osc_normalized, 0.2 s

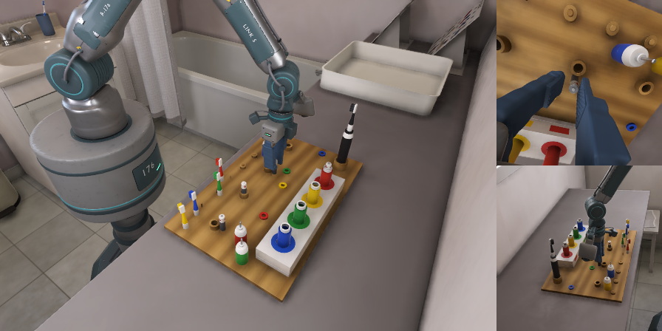R 556 68 56, -1 0 -100, 30 95 0, 24. Camera 667 -603 616, -21 73 -65, 96 28 0

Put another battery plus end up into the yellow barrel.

[0.001, 0.001, -0.008, 0.000, 0.000, 0.000, 1.00]
